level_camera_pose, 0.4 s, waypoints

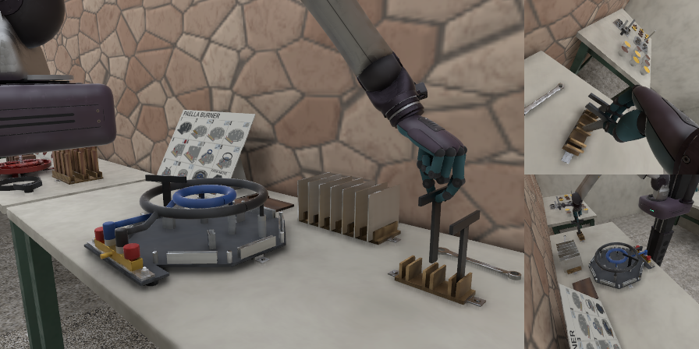R 297 195 695, 0 100 0, 68 0 -73, 1, tips 16 38 124, 23 54 125, 6 53 125, -10 40 59, -21 39 54. Base. Camera 1189, 0 22 98, 100 2 0
R574549424500600500568500427001t500500500i500500500m500500500r500500500l500500500 B500500500

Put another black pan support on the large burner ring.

R558536439500600500568500427000t502519492i498492497m499491496r500501498l500501498
